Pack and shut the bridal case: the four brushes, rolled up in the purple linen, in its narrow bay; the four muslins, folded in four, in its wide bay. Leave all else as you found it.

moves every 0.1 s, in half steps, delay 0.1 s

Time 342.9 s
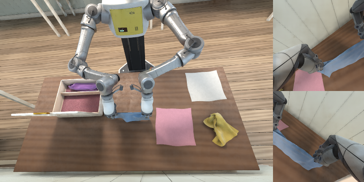C564 R446715315500600501502501400000t517543635i527553635m507554636r488551632e380690395 L495715316499600501498499600000t518455635i527446636m506445636r489449632e567660395

Rt503523490 Lt503476490
Rt503523490 Lt503476490
Rt503523490 Lt503476490
Rt503523491 Lt503476490
Rt503523491 Lt503476490
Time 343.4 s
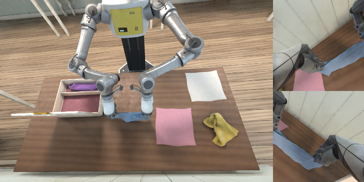C564 R446715315500600501502501400000t517543635i527552635m507553636r488551632e380690395 L495715316499600501498499600000t518455635i527446636m506445636r489449632e567660395

Rt503524491 Lt503476490
Rt503524491 Lt503476490
Rt503523490 Lt503476490
Rt503523490 Lt503476490
R499502506t503523490 L499502504t503476490
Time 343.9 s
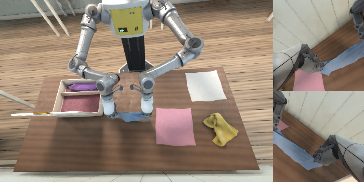C564 R446715315500600501502501400000t517543635i527553635m507554636r488551632e380690395 L495715316499600501498499600000t518455635i527446636m506445636r489449632e567660395

R499504508t503523491 L501502508t503476490
R498506514t503523491 L500504514t503476490
R499508520t503523491 L499508520498500500500t503476490
R498510528500502498500t503524491 L498512528t503476490
R499512534t503524491 L499514534t503476490
